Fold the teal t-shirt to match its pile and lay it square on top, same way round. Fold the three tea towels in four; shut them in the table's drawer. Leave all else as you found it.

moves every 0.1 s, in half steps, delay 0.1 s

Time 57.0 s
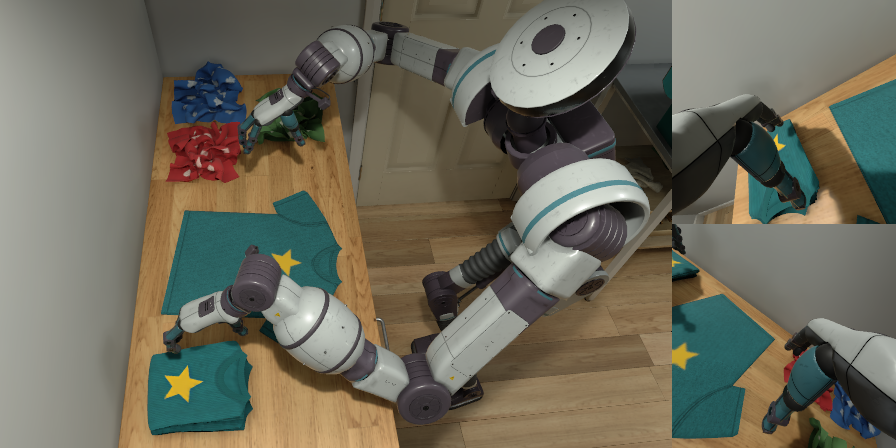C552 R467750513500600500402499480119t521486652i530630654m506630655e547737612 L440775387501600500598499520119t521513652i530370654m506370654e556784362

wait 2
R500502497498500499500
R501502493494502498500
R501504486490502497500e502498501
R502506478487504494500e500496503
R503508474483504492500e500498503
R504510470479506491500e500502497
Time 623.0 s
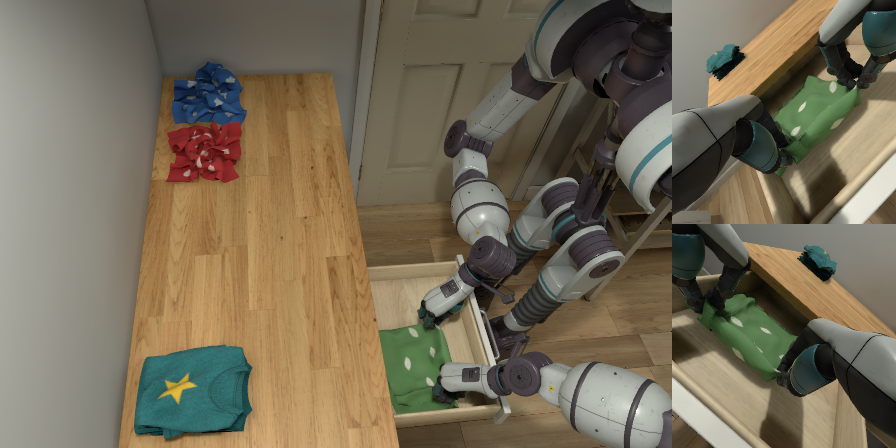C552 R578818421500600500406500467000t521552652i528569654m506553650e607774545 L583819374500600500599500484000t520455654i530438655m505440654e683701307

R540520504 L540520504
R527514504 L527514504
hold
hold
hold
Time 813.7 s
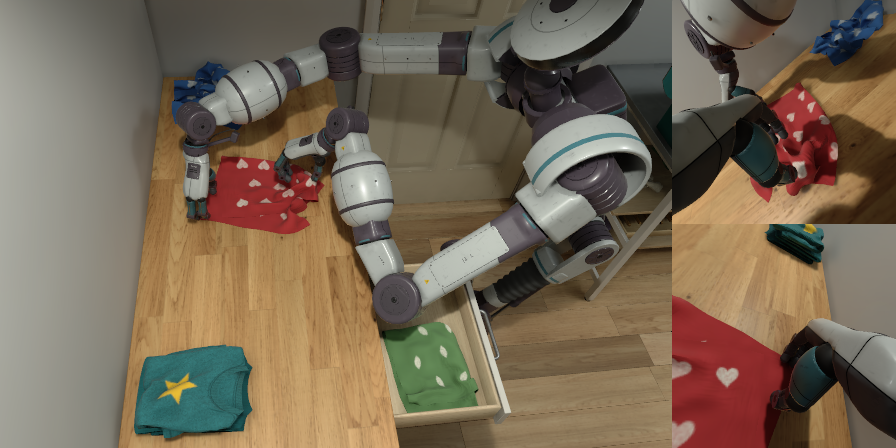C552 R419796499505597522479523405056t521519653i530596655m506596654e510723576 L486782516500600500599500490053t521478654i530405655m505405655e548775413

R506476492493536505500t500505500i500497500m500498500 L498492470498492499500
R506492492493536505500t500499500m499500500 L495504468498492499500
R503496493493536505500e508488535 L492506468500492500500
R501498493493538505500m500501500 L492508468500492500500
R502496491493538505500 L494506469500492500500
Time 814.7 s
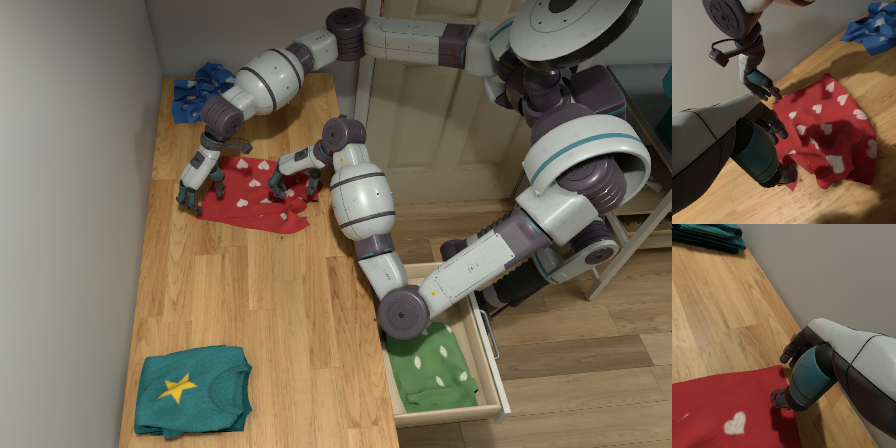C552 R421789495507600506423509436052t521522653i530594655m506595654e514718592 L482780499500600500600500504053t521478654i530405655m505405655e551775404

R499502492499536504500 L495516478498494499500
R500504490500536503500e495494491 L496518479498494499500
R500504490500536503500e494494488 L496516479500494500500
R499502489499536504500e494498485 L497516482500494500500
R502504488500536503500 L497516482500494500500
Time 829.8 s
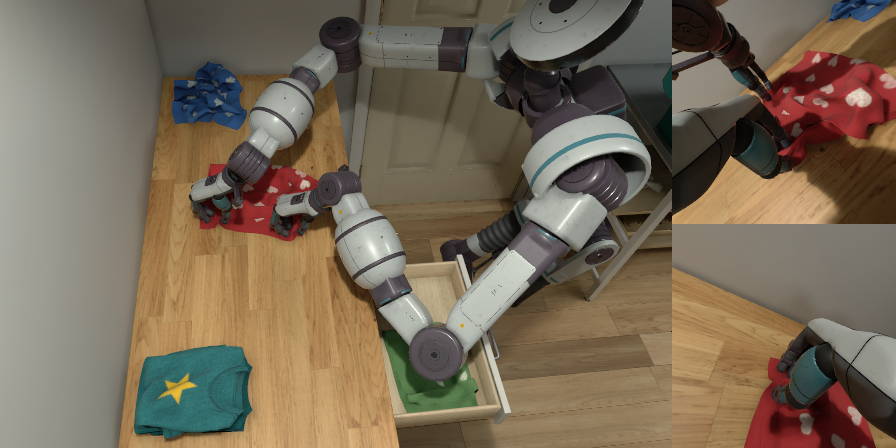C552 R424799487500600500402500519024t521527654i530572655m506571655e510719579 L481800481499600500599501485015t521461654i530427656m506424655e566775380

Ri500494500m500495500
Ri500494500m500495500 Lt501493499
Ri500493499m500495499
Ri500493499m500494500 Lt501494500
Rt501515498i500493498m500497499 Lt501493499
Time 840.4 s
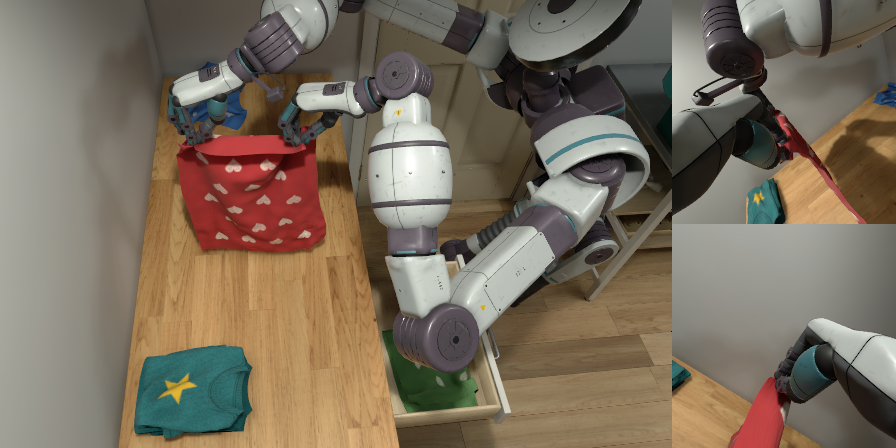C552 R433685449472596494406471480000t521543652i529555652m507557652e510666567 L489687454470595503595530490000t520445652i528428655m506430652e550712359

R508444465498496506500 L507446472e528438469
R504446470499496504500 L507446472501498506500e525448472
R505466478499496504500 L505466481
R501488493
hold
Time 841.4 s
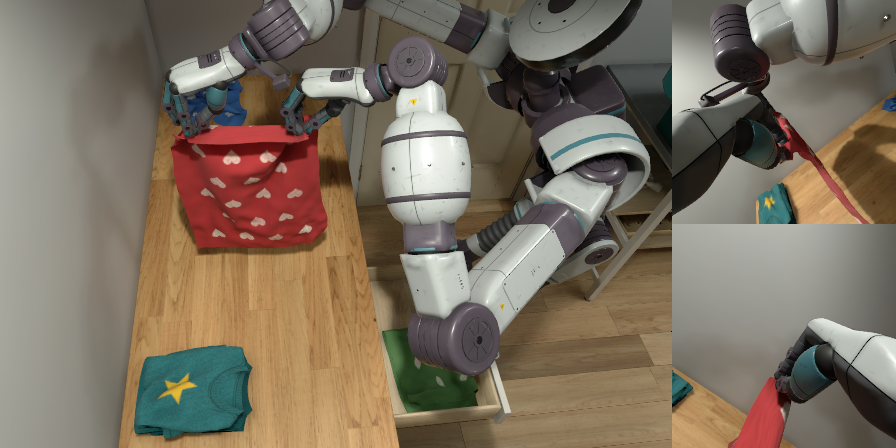C552 R435673442468594492408467478000t521543652i529554652m507557652e511661560 L490675448467594504594533490000t520445652i528428655m506430652e554702353

hold
hold
hold
hold
hold
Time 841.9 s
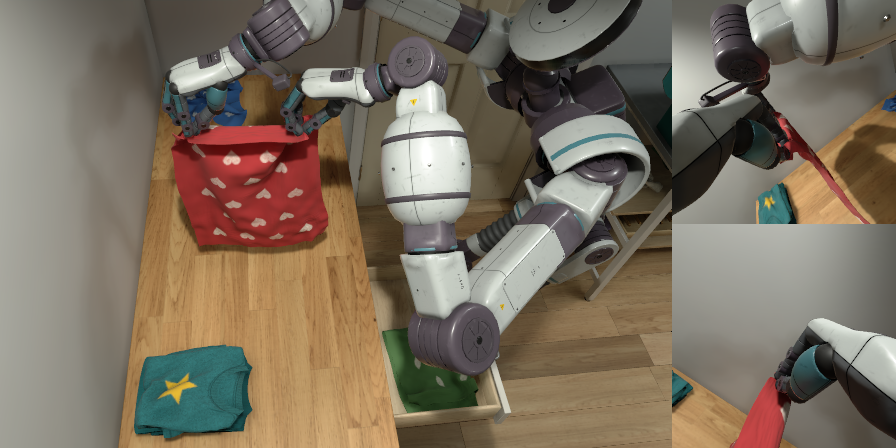C552 R435673442468594492408467478000t521543652i529554652m507557652e511661560 L490675448467594504594533490000t520445652i528428655m506430652e554702353

hold
hold
hold
hold
hold
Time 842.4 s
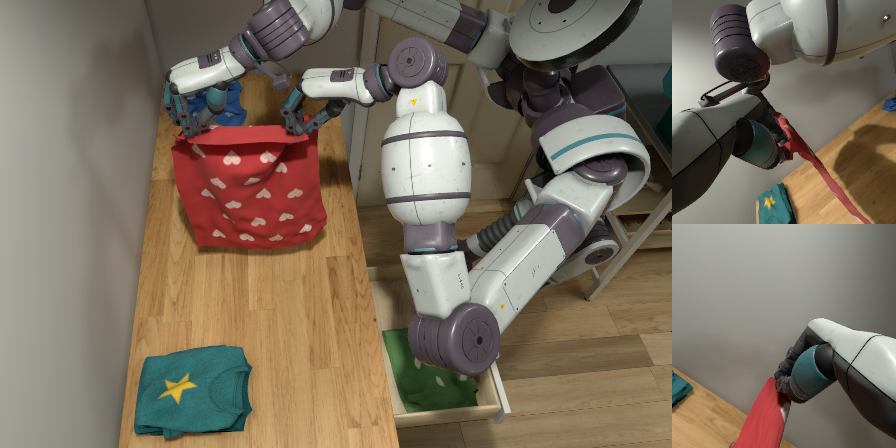C552 R435673442468594492408467478000t521543652i529554652m507557652e511661560 L490675448467594504594533490000t520445652i528428655m506430652e554702353

hold
hold
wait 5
R499512502501500498500 L500516503500500497500
R499524504501500496500 L501534506
R499532507501500496500 L501546508498500496500
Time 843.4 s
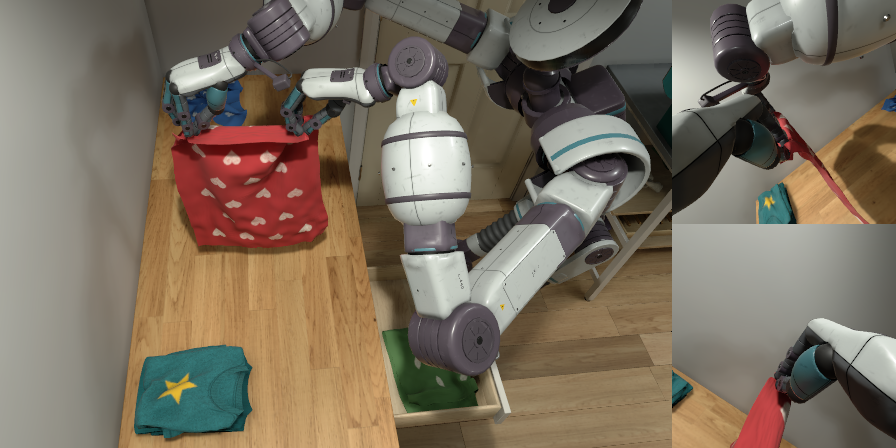C552 R435674442468594492408467477000t521543652i529554652m507557652e511661560 L490676448467594503594533490000t520445652i528428655m506430652e554702353

R498530509501500496500 L499544507498500496500
R501528508 L499542507501500496500
R500528510501500496500e500506510 L500540510501500496500
R498526519 L499532520
R496522530501502498500 L498526532500500497500
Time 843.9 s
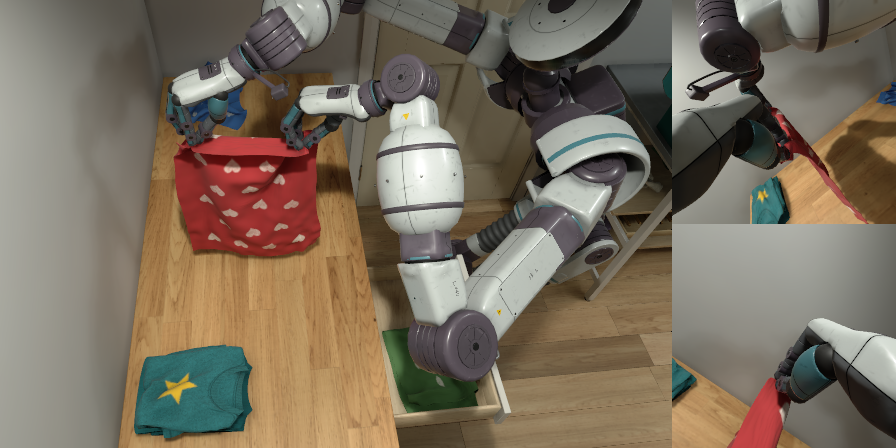C552 R435682445471596493407471477000t521543652i529554652m507557652e510665562 L490687450471596503595530490000t520445652i528428655m506430652e555708353

R496522540501502498500 L496522540500500497500
R493520543500502497500 L496520543500498497500
R496520540501502496500 L495520542500498497500e474500526
R496520540 L496520540500498497500
R497520536501502498500 L496520537
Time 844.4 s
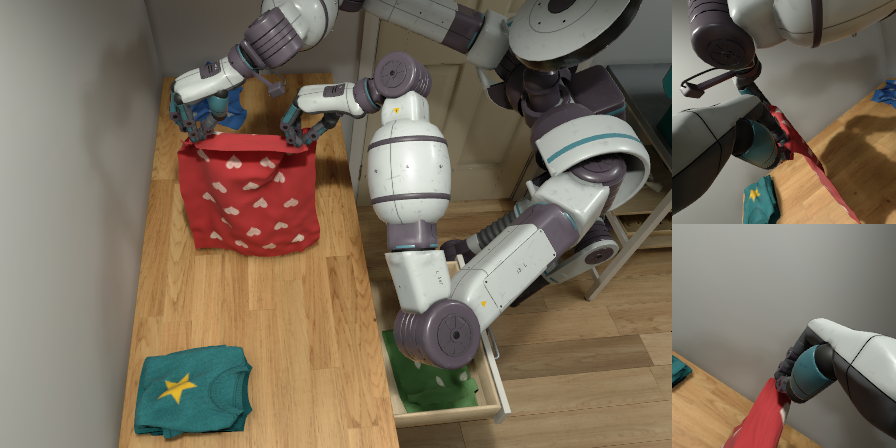C552 R434687453473596494406472479000t521543652i529554652m507557652e510668570 L489693459473596503596528491000t520445652i528428655m506430652e549710359

R494522539500504497500 L497522539500500497500
R494520539e506506531 L496522540500500497500e482486519
R495520542500502497500 L495522542500498497500e485468516
R496520540501502498500 L496520540500498497500e483474517
R497522539503502497500 L497520539
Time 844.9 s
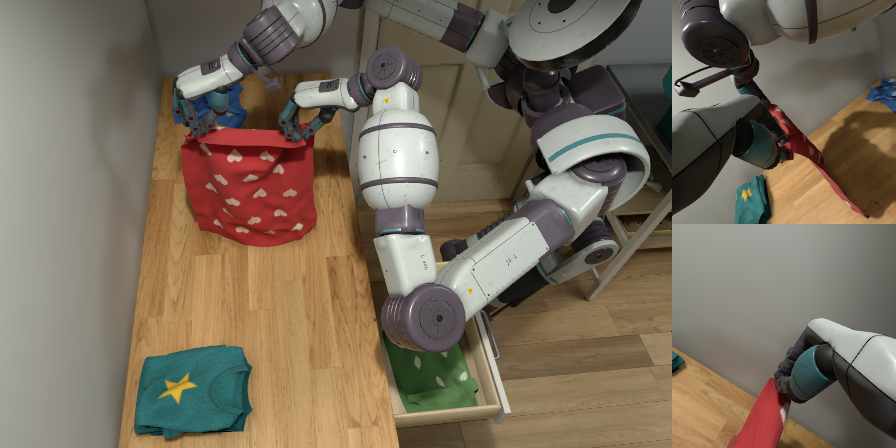C552 R432692463475597495405474481000t521543652i529554652m507557652e512670579 L488698468475597502596525492000t520445652i528428655m506430652e543707365

R496528537501502496500 L496526537500500497500
R496532537 L494530536
R494536539500500497500 L494534539500498497500
R494534539501500498500 L496534540
R496532540503502497500 L496534540500500497500
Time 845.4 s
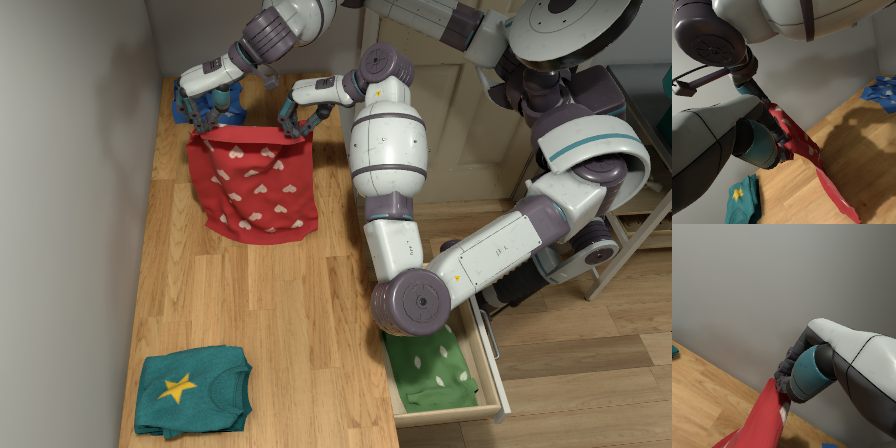C552 R432700474478597495404477482000t521543652i529554652m507557652e513675587 L487706479477597501597523493000t520445652i528428655m506430652e538709373

R497534539501502496500e511512532 L496534537500500497500
R496536537 L496534537501500496500
R496534537500500497500 L496536537e486512527
R496534537 L497534539
R496532537501500496500 L496534537500498497500
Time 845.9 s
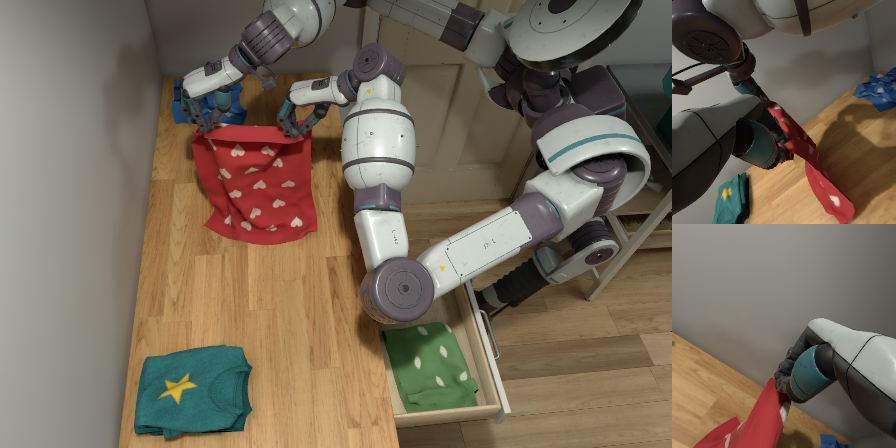C552 R430709483480598496404480483000t521543652i529554652m507557652e515679595 L486715489480598501598520494000t520445652i528428655m506430652e533713381

R497536539 L497534539
R494534539 L494534539500500497500
R494534539500502497500 L494534539500500497500
R496534537501502496500 L496534537
R498536537e513510526 L497534539500500497500
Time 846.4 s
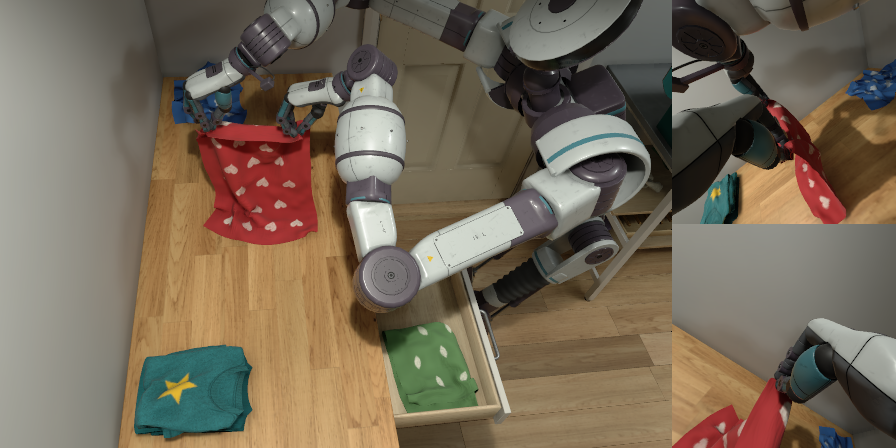C552 R429717493482598497403482483000t521543652i529554652m507557652e518685602 L484723499482598501598518494000t520445652i528428655m506430652e529717389

R497534539501500498500 L496534537
R496532540500500497500 L494534539500500497500e488510531
R496534537 L497536539500498497500e489512530
R494534539500502497500 L496534537e489514532
R496534537 L496534537501500498500e492516532
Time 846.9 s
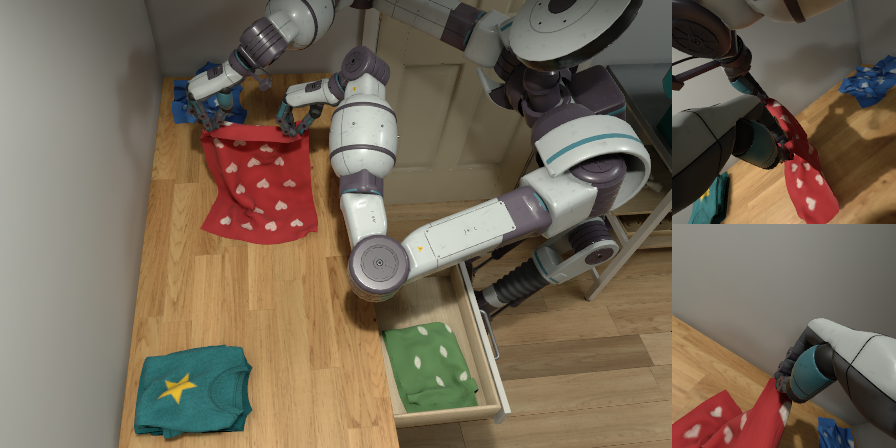C552 R428726503485599497403485483000t521543652i529554652m507557652e522688609 L484732509485599500599515495000t520445652i528428655m506430652e526720397

R496536537501500496500 L496534537501500496500
R496534537 L494532539
R496534540503502497500 L494536539
R496536540501502498500 L496536540501500498500
R496534537500500497500 L497534539500500497500e492510532
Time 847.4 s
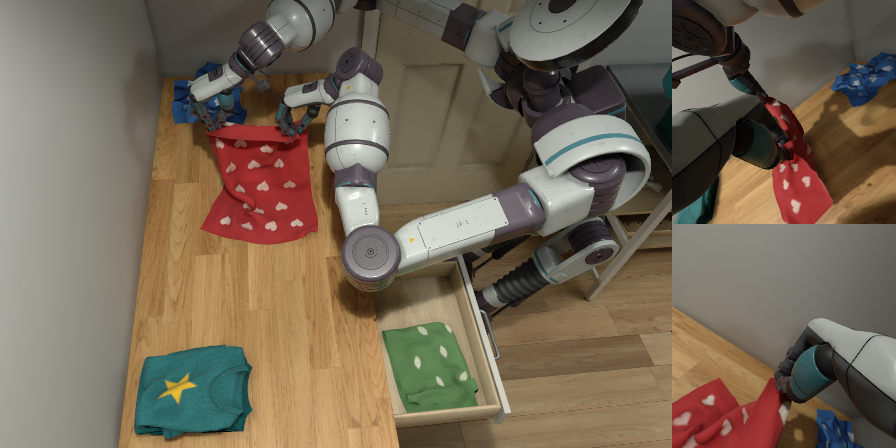C552 R427735513488599498402487484000t521543652i529554652m507557652e525693615 L482741519487599500599513495000t520445652i528428655m506430652e524725406

R496534537500500497500 L497532539500500497500e490490528
R497534539 L496532537500498497500e488474524
R497532536501502498500 L497530536e490482525
R498522524 L498522522
L498508509
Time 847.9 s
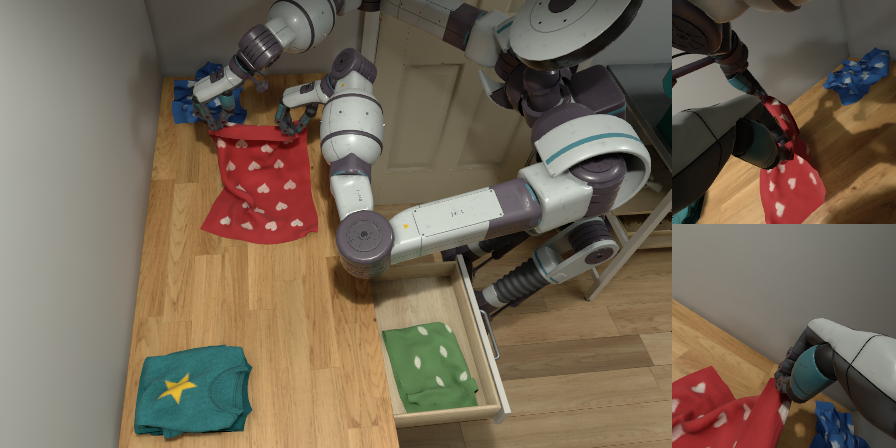C552 R426744523489599499402489485000t521543652i529554652m507557652e529697620 L482750528490599500599510496000t520445652i528428655m506430652e522723414

hold
hold
hold
hold
hold
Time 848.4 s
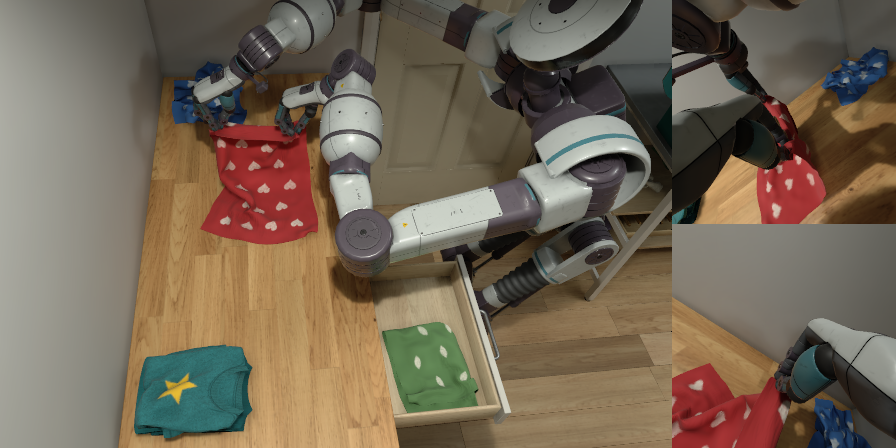C552 R426745524490599499402490485000t521543652i529554652m507557652e529697620 L481751529489599500599511496000t520445652i528428655m506430652e521723414

hold
hold
hold
hold
R496500512 L498500512
R493500525 L494500523
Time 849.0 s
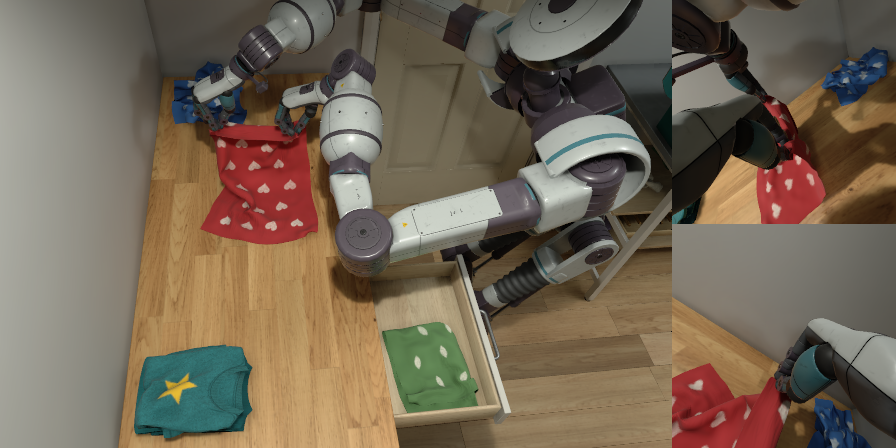C552 R426745524490599499402490485000t521543652i529554652m507557652e529697620 L481751530489599500599511496000t520445652i528428655m506430652e521723414

R492500532498498499500e512494514 L493500531
R494500533 L492500532
R493500531 L492500529
R492500529 L493500528
R492500529 L493500528
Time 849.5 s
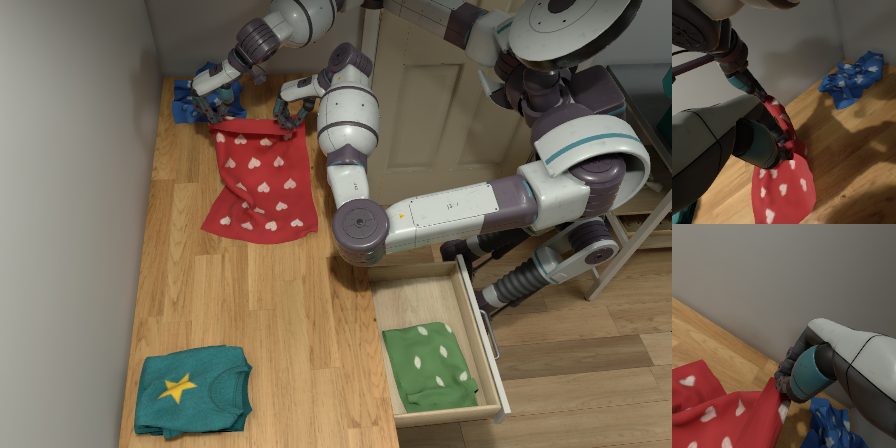C552 R425745530490600498402490484000t521543652i529554652m507557652e532697624 L480751536490599500599510496000t520445652i528428655m506430652e520723421

R492498529 L492500529e495490529
R493500531 L492500529
R493500531 L492500529
R493502531 L493502531
R493500528 L493500528
